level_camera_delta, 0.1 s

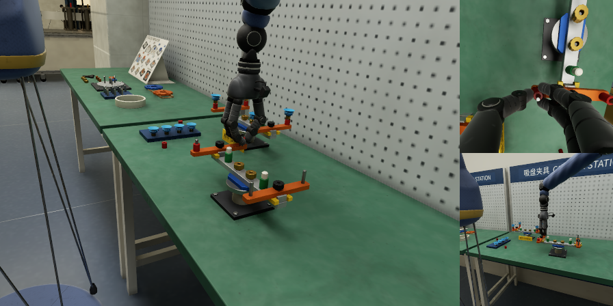R 58 318 904, 0 100 -3, -86 -2 -50, 6, tips 0 -16 177, 15 12 178, -15 12 178. Base. Camera 446, 2 38 92, 100 -6 0

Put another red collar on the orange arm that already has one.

R500492501500500500504t500497500i500502500m500503500 B500500500
